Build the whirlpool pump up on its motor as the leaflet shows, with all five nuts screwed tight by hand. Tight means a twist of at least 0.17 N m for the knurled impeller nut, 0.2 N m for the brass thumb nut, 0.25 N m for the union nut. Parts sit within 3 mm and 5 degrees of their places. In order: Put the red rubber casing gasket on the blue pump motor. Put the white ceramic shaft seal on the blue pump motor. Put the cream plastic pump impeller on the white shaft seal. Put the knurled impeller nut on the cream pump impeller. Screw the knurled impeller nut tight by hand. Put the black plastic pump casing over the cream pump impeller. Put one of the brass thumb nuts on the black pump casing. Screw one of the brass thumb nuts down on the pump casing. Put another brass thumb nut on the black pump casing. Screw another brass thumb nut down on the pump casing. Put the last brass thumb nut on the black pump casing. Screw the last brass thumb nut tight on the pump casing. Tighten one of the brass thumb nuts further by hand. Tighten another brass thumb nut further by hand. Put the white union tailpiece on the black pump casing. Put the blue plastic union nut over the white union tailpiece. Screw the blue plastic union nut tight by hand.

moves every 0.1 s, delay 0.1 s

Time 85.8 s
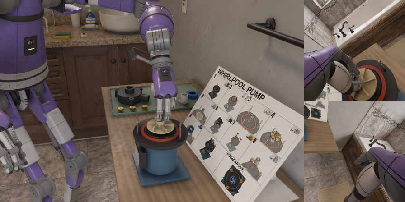C527 R420592371500600500585500447096t515488623i521606624m504606625r487607622e348587415 L508598425500600501484499599014t517467623i524439625m506438624r490458557e495533520

L502500500500540500500m500507497r500499499
L502500499499542500500t498485495e489520473
L501500500499536501500t499491498i499505499m500504499
L501500500499521501500t500499500i500501500m499500500r500501501
L501500499500499500500t500501500i500499500m500499500
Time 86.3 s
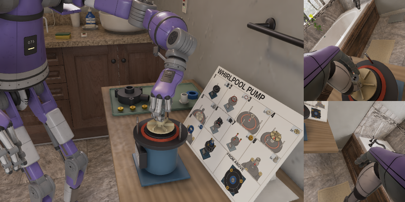C527 R420592371500600500585500447096t515488623i521606624m504606625r487607622e348586415 L508598425500600500547500588015t517468624i524439625m506438624r490457555e492539511

L501501500500476499500t500501500i500499500m500498500
L501501500500462499500t499501500i500498500m500498500
L500500500500458500500t499502500i500498500m500498500
L500500500500459501500e505494517
L499499500499459501500
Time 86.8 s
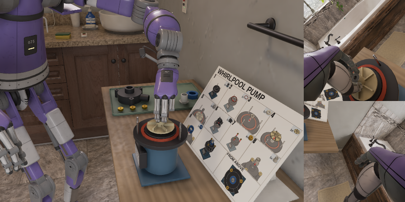C527 R420592371500600500585500447096t515488623i521606624m504606625r487607622e348586415 L508598425501600501500499600021t517471624i524435625m505435624r490458556e494538519

L499500500499458500500
L500498499499456500500
L500500499500453500500r500500501
L501500499500447500500t500501500i500499500m500499500r500501503
L501500499500443499500t499501500i500498500r500501505e489510463
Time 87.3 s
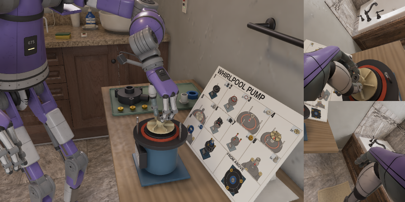C527 R420592371500600500585500447096t515488623i521606624m504606625r487607622e348587415 L508598425499600500431499572022t516472624i524435625m506435624r490458557e494539519

L501501499501441499500t499502500m501498501r500501506
L500500499501441500500r500501505
L499501500501441500500e475507447
L499501501501440500500
L499500500501442500500r500500501
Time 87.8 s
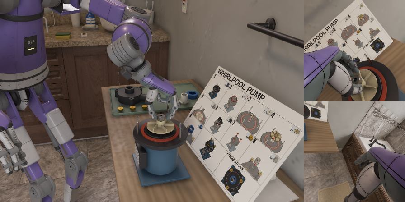C527 R420592371500600500585500447096t515488623i521606624m504606625r487607622e348586415 L509598425500600499403500478026t516474624i524433625m506433625r490460564e486545498

L498501501502451501500t499497500i500503500m500504500r500500502e470489452
L498501501502470501500t499496500i500504500m500505500
Li500504500m500505500
L499500501500499500500t500501500m500501500e501497499
L500500501500508500500t501493498i499502499m500503498r500500499e508498507
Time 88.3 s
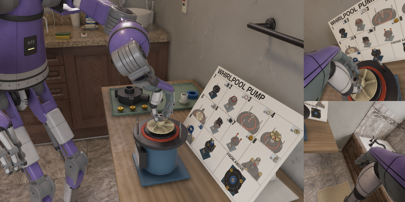C527 R420592371500600500585500447096t515488623i521606624m504606625r487607622e348586415 L508598425500600500430500429020t515472624i524437625m507438626r490460566e474542480

L500500500500527500500t501485496i499505498m499506497r500500497
L500501500500546500500t502480494i499507497m499508496
L501500501500556500500t501480494i499507498m499509497r500500497e533496550
L501500502500559500500t501479493i498508498m500510496r500500497
L501500501500558500500t500476490i498509497m500510495r500500497
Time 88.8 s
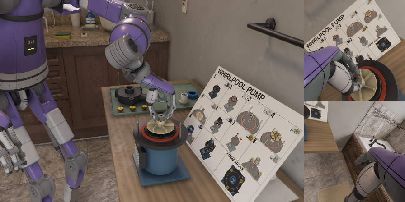C527 R419592371500600500585500447096t515488623i521606624m504606625r487607622e348586415 L508598424500600500401500486014t517469624i523440624m505440624r490460563e485541494

L501500501500559501500t499478491m500509496r500500497e521490549
L501500501500558501500t498477492i499510497m500510496r500499497
L501500501500558501500t498478492r500499497e512487539
L501501501499553500500t498479493
L501501501499548501500t497482494i498509497m500510496r500499498
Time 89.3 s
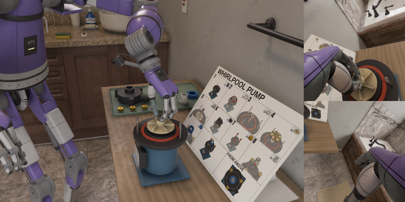C527 R420592371500600500585500447096t515488623i521606624m504606625r487607622e348586415 L508598425500600501435499576014t518468624i524439625m506439625r490459558e494536516

L501501501500544501500t497484495i498508498m500509497
L501501500500540500500t496486495i499507498m500508497r500499499
L502501500499538500500t497487496m501507497r500499499
L502501500499538500500t497488496i499506498
L502501500500541500500t497489496
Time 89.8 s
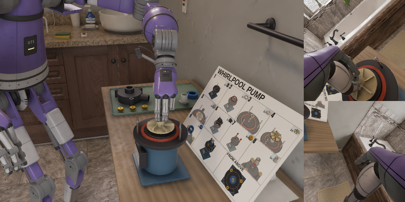C527 R419592371500600500585500447096t515488623i521606624m504606625r487607622e348586415 L508598425500600500503499600014t516468624i524439625m506439625r490457556e495534520

L501501500500542500500i499505498e489518470
L500501500500530501500t497488496i499506498
L500501500500514501500t498485496i499507498m499508497
L500500500500504500500t499483495i498507498m499509497
Lt499485495m499508497
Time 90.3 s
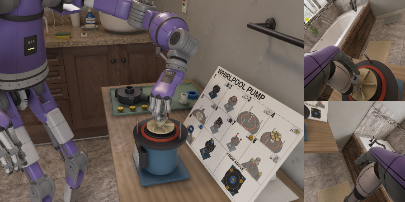C527 R420592371500600500585500447096t515488623i521606624m504606625r487607622e348586415 L508598425500600500549500587014t515469624i524439625m506439625r490457555e491540509

Lt499486496
L501501500t498491497i499504498m500506497
hold
Lt499494498i500503499m500504498
Lt500499500i500501500m500501500
L501500500500493500500t500501500i500500501m500499500
L501501500500477500500t500501500i499499500m500499500
L501501501500462500500t500502500i499498500m500498500
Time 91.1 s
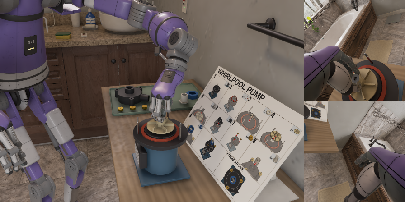C527 R419592371500600500585500447096t515488623i521606624m504606625r487607622e348586415 L508598425500600500543500590018t515470624i524438625m506438625r490457555e492540510

L500500501500458500500t500502500i500498499m500497500
L499499500500459500500t500502500i500498500m500497500e505494519
L499500499499459500500
L499500499499458500500
L500499499499455500500t500501500i500499500m500499500r500501504
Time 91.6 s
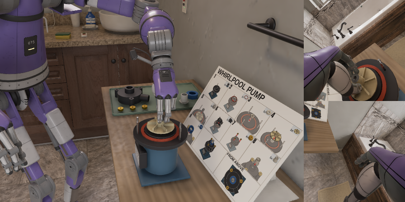C527 R420592371500600500585500447096t515488623i521606624m504606625r487607622e348587415 L508599425500600501473499596024t515473624i523434625m506434625r490457555e494538521

L500500499500452500500m500499500r500503506
L501500499500447500500r500503507e492510474
L500500499500443500500i500499500r500501506
L500499499500441499500
L499501500501440500500r500499502e480509449
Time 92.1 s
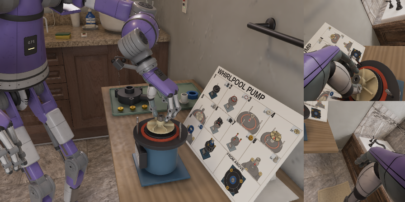C527 R420592371500600500585500447096t515488623i521606624m504606625r487607622e348586415 L508598425499600499408500539026t514473624i523433625m506433625r490460564e491542513

L500500500501441500500r500500501
L500500500501441500500r500500501
L499501500502442500500e466498445
L498501501502450501500t501501500i500503500m501504500e470487451
L498500501502469500500i500504500
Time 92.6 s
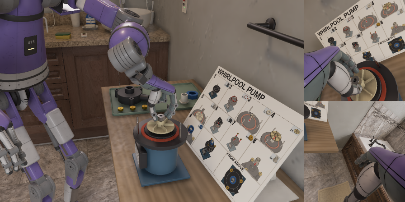C527 R420592371500600500585500447096t515488623i521606624m504606625r487607622e348587415 L509598424500600499418499442026t514474624i523433625m506433625r490460566e479545487

Li500504500m500505500
Li500504500e500496499
L500500500500508500500t500495499i500501499m500502499
L500500499500528500500t500500501i501500500m500501500
L500500500500546501500t500496500i500501500
